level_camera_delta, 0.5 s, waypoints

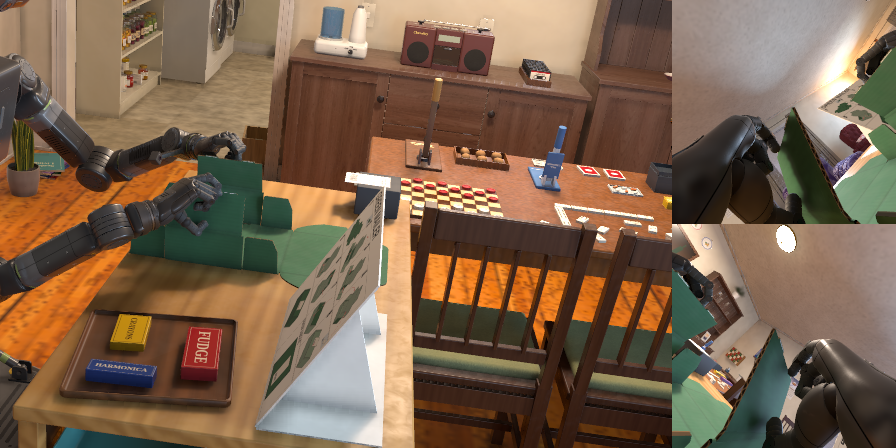R -167 653 1604, 79 44 43, 30 -88 37, 34, tips 17 13 110, 15 81 111, 6 43 75, -10 41 66, -21 39 59. L -149 652 1852, 72 44 -54, -24 88 40, 34, tips 17 -12 109, 15 -80 110, 6 -44 74, -10 -40 66, -21 -39 60. Base. Camera 779, 5 38 92, 99 -12 0

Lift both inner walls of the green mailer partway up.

R496492422483500514499t498501500i499500500m500501500r500500500l500500500 L509491578519499512499t499500500i500500500m500500500r500500500l500500500
